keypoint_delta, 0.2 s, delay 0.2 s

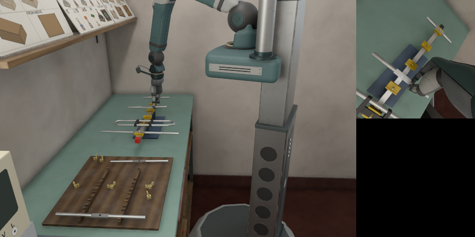R -132 504 1372, -8 80 -59, 10 60 79, 0, tips 15 36 124, 16 56 126, 6 45 64. Base. Camera 623, -1 39 92, 100 3 0

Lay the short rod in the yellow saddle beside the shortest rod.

R512504612501498496501503504t501508497i502491497m500500500 B500500500
